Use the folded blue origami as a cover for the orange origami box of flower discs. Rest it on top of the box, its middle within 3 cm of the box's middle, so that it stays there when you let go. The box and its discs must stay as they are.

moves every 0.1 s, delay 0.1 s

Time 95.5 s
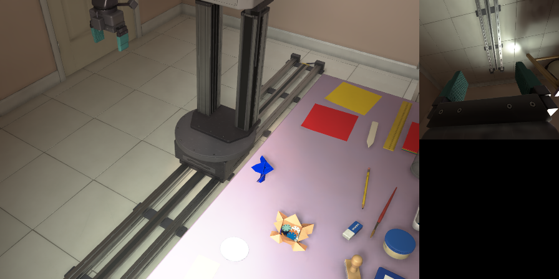C540 R422654553500600500584500445094e437605574

hold
B505500500
B518500500
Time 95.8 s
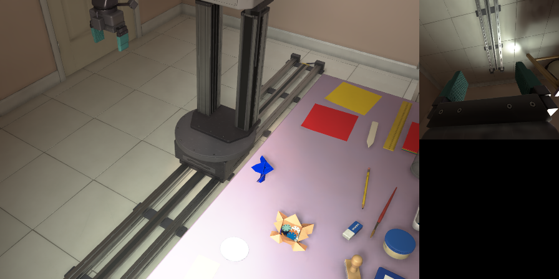C540 R422654553500600500584500445094e437605574

B535500500
B547500500
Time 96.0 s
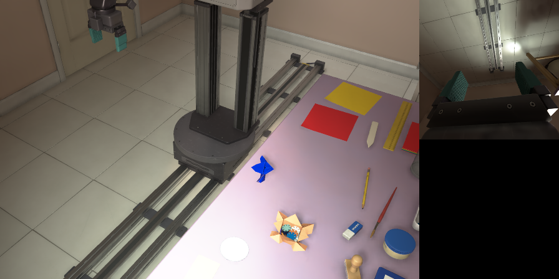C540 R420653550500600500584500445094e435605572

B551500499
B546499499
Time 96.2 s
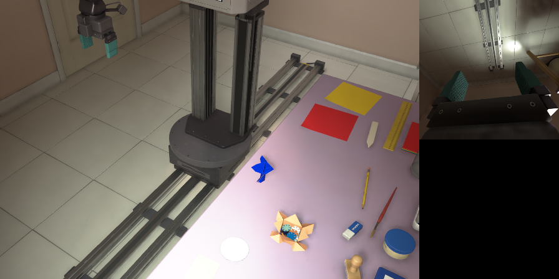C540 R414654540500600500584500445094e430605563

B535499500
B518500500
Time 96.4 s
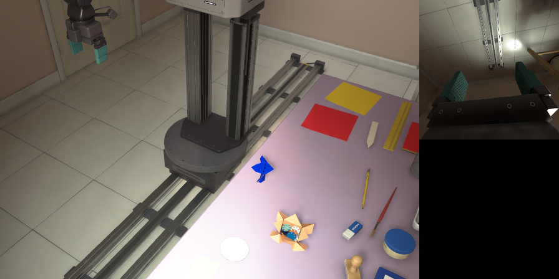C540 R408654533500600500583500445094e424605555

hold
hold
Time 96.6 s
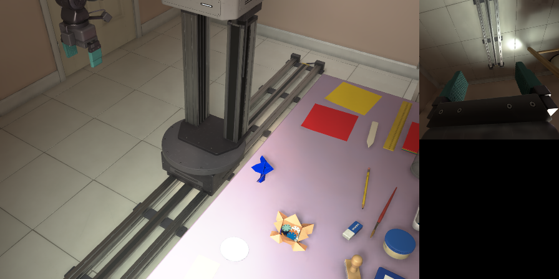C540 R406654530500600500584500445094e421605551

hold
hold
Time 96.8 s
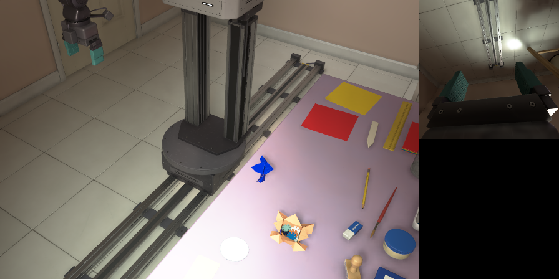C540 R407653531500600500583500445094e421605551

hold
hold
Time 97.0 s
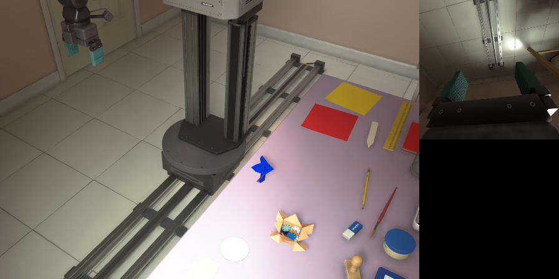C540 R407654531500600500583500445094e421605551

hold
R513500496499498500460
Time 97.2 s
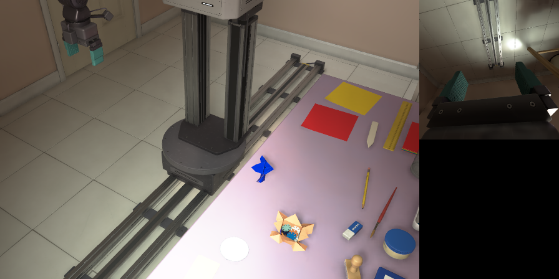C540 R407654531500600500583500445094e421605551

R528500491498495500460
R542500487496493501460
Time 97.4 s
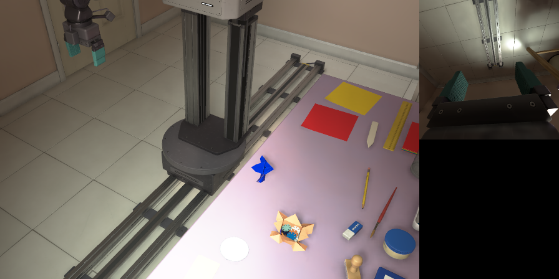C540 R410654530500600499585499447094e422605551

R549500485495491501500
R553500484495491500500
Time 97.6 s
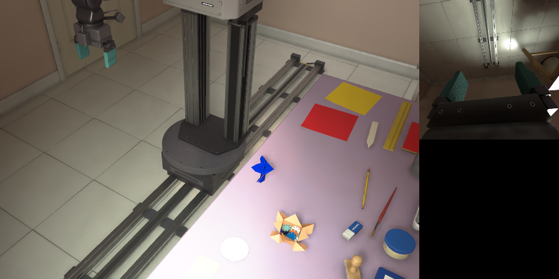C540 R419654527499600496587499451090e430605550

R554499483495491500460
R554499482495490500464
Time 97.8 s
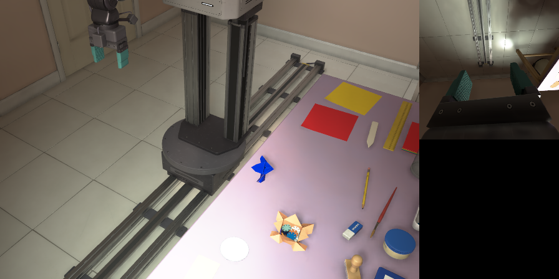C540 R430653523499600493590498457072e439605549

R554499483495490500500
R555499482494490500500
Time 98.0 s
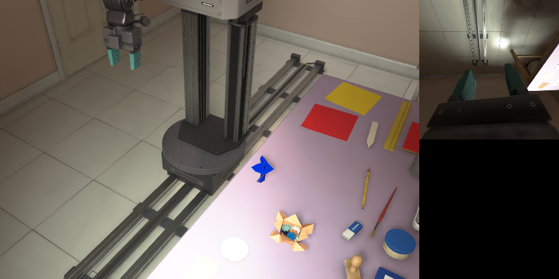C540 R441653519499599489593497464054e448605548

R555499483494491500500
R555499483495491500500
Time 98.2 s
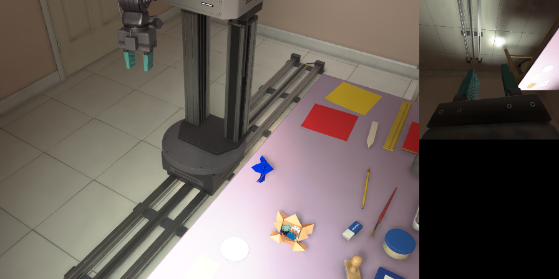C540 R453653516499599485596496471041e457605547

R554498483495490500500
R554498482495490500500
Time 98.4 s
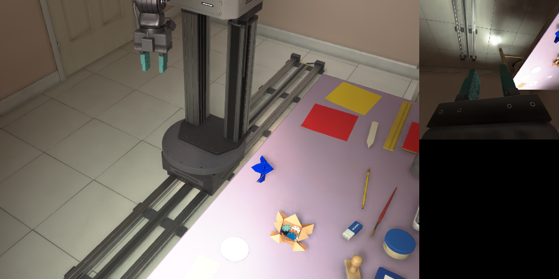C540 R464653512500598482597496477040e467605546

R555498482495490500500
R555498482495491500500
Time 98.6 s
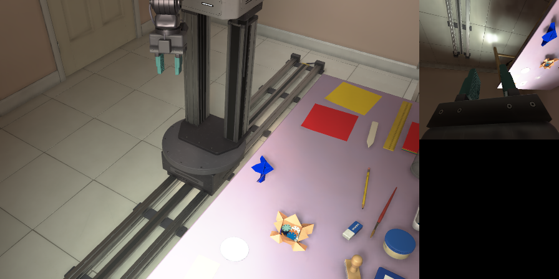C540 R472653509500598480598496482040e475605544

R555498483494491500500
R555498483494490500500
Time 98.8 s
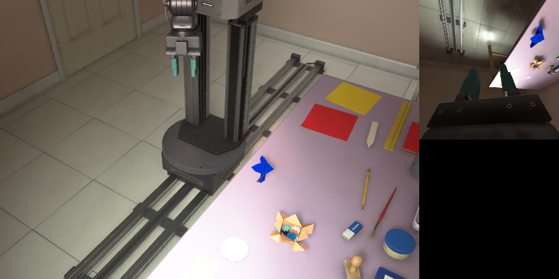C540 R486652505502597475599496490040e484605542

R555498482495490501500
R554497482495490501500
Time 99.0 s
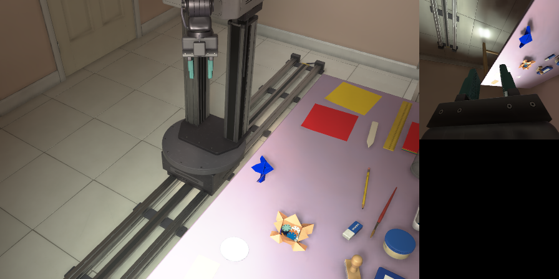C540 R498652501503596472600496498040e493605540

R555497482495490500500
R555497483495490500500
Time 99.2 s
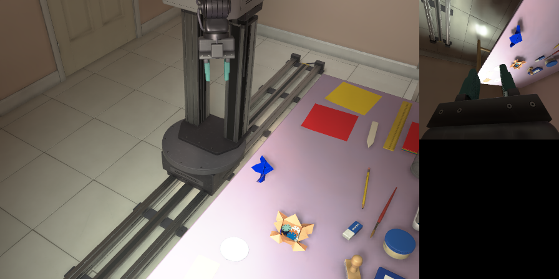C540 R509651497504595469600498505040e501605538

R554497483495491500500
R552497483495491500500
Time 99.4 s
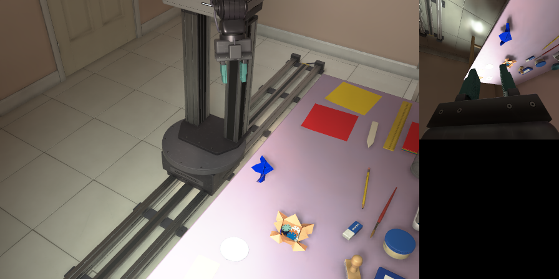C540 R520651494506594466599498512040e510605535

R547497485496492500500
R538497488496493500500
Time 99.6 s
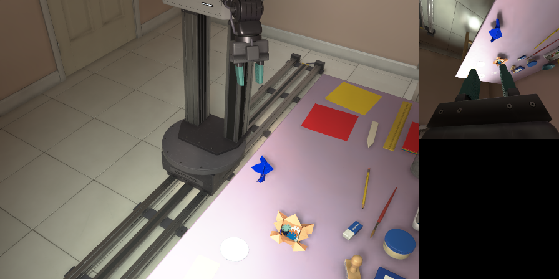C540 R528650491507593464599499516040e518605533

R527498491497495500500
R516499495
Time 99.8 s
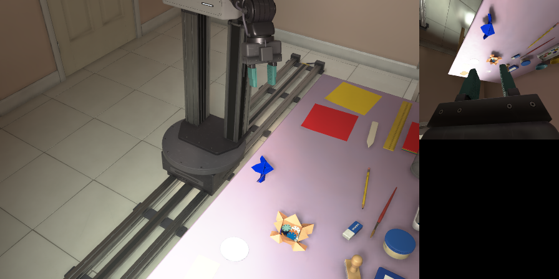C540 R538650488509592461597500522040e525605531

R508499497
R503499499500499499500
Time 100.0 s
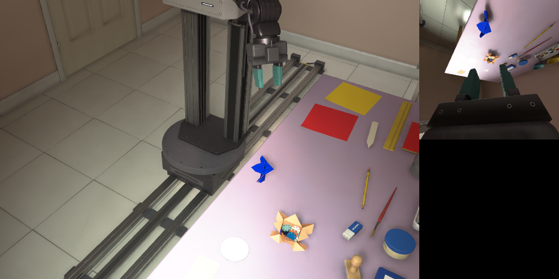C540 R541650487509592461597500524040e528605530

hold
hold
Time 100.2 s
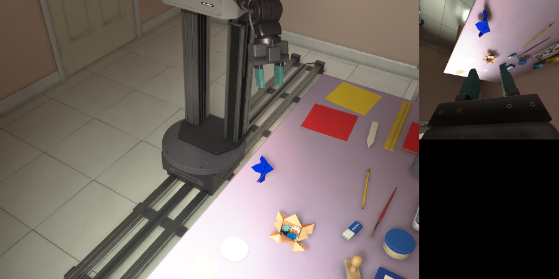C540 R541649487510591461597500524040e528605530

hold
R500501500
R500505500e500505500
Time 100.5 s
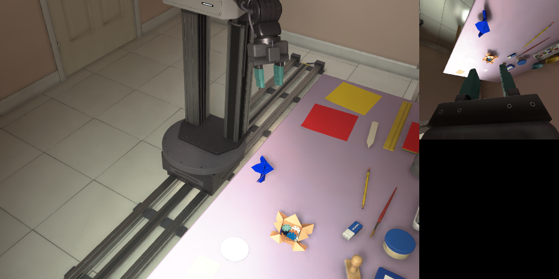C540 R541649487510591461597500524040e528605530

R500509500e500509500
R500514500e500514500
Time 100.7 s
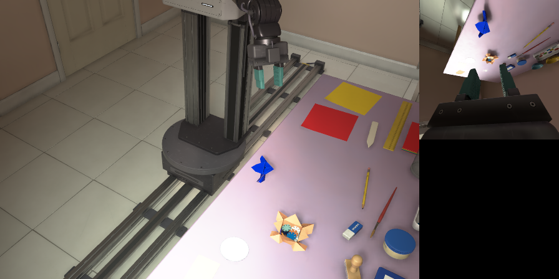C540 R541650487510591461597499524040e528605530

R500519500e500518500
R500524500e501522499
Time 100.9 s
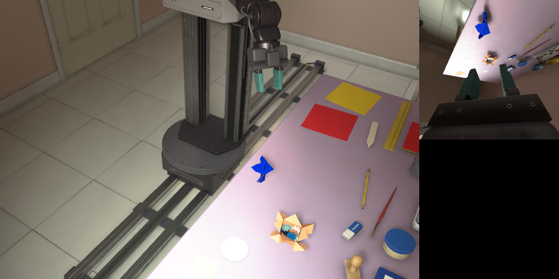C540 R541653487510591461597500524040e528608530

R500527499e501524498
R500529500e501523497
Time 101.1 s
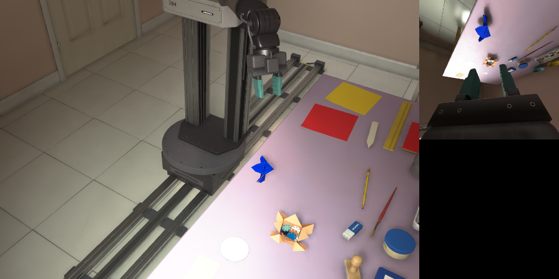C540 R541659487510592461597500524040e528613530

R500529500e501523498
R500529500e501523499
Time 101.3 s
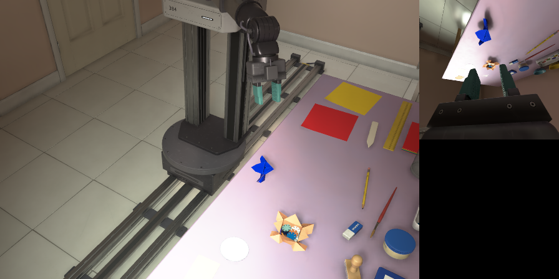C540 R541664487510592462597500524040e528618529

R500528500498500500500e500523500
R500529500e500523499
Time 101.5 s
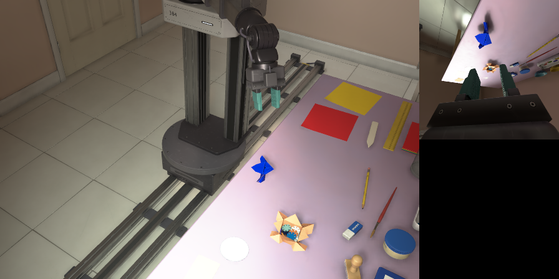C540 R541669487510592462597500524040e528623529

R500529500e500523499
R500529500e500523499
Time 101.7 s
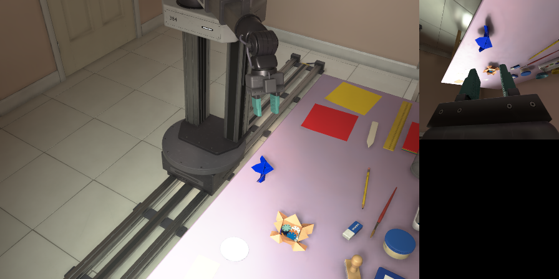C540 R541674487510592462597500524040e528628529

R500529500e500523499
R500529500e500523499
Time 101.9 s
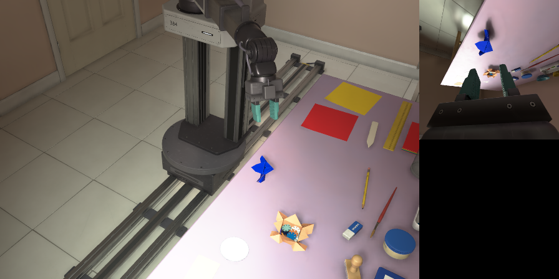C540 R541678487510592462597500524040e528633529

R500529500e500523499
R500528500e500523500
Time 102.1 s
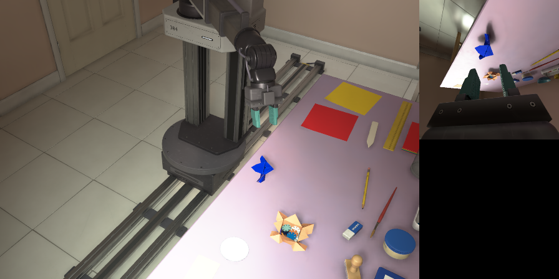C540 R541683487510592462597500524040e528638529

R500529500e500523499
R500529500e500523499
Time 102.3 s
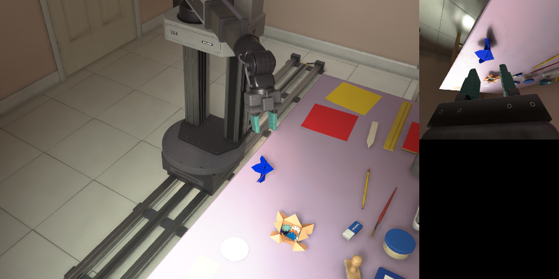C540 R541688487510592462597500524040e528643529

R500529500e500523499
R500529500e500523499
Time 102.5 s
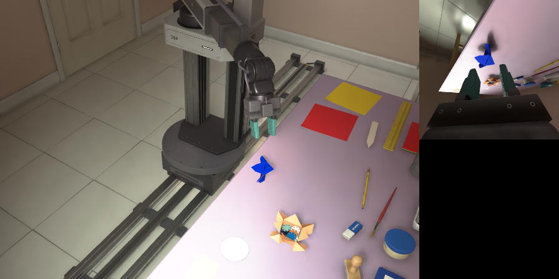C540 R541694487510592462597500524040e528648529

R500528500e500523500
R500529500e500523499
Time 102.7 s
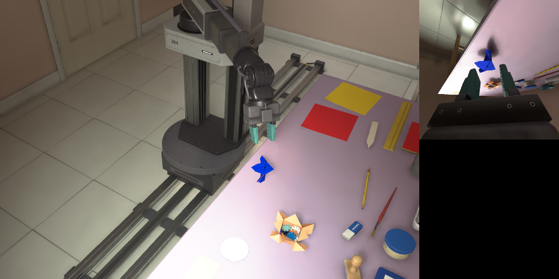C540 R541699487510592462597500524040e528653529

R500529500e500523499
R500527500e500523499
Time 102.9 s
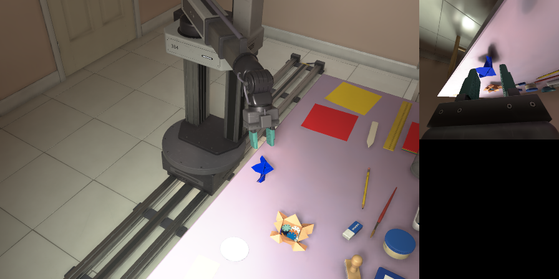C540 R541704487510592462597500524040e528658529

R500525500e500523501
R500520500e499521502
